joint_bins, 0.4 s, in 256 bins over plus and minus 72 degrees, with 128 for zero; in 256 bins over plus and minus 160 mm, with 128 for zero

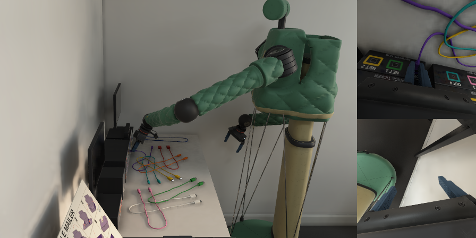R joints -48 9 -12 135 -17 -70 150, 246 -225 -5, 33 -15 -93, 68 -65 34, 110. L joints 65 28 -99 85 39 -63 85, 857 89 44, 45 8 -89, -17 98 0, 11. Torso joints 871. Base. Camera 413 2043 889, 9 -95 -31, -99 -11 4

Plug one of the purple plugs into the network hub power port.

128 128 128 128 128 128 128 255 128 128 128 129 128 128 128 74 128 128 128 128
